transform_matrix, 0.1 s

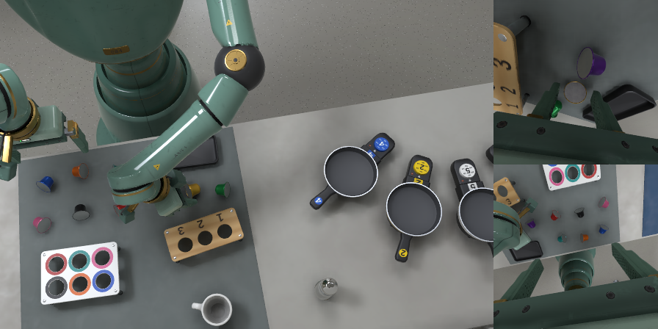R 464 -102 266, 0 0 -100, 0 -100 0, 110. L 504 109 30, -14 39 -91, -95 -30 1, 51. Camera 846 188 1087, -34 6 -94, 17 98 0
right matrix: 1.000 0.000 -0.002 0.464 0.000 -1.000 -0.001 -0.102 -0.002 0.001 -1.000 0.266; gripper: 0.110
left matrix: 0.267 -0.954 -0.136 0.504 -0.871 -0.300 0.390 0.109 -0.412 0.015 -0.911 0.030; gripper: 0.051

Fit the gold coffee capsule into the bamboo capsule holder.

right matrix: 1.000 0.000 -0.001 0.464 0.000 -1.000 -0.001 -0.102 -0.001 0.001 -1.000 0.266
left matrix: 0.266 -0.955 -0.130 0.504 -0.873 -0.296 0.388 0.110 -0.409 0.010 -0.913 0.022
